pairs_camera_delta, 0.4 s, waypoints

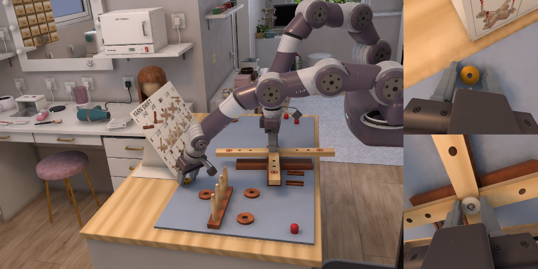R 264 44 1378, 9 91 40, 26 -41 88, 32. L -55 160 1346, -20 69 70, 79 -31 53, 45. Base. Camera 703, -8 -91 -40

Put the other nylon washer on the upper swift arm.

R: position x=+0 y=+3 z=+1 rotation rx=+0.0 ry=+0.0 rz=+0.1 grip=-10 | L: position x=+0 y=+0 z=+0 | base forward=+0 left=+0 turn_left=+0.0
